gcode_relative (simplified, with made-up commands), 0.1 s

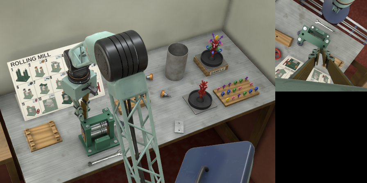R 32 -626 183, 0 1 -100, 94 35 0, 12. Base. Camera 411 469 1611, -34 -58 -74, -88 47 4

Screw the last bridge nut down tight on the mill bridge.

G91 G1 X0.0 Y0.0 Z0.0 A0.0 B0.0 C-0.9 S26.6
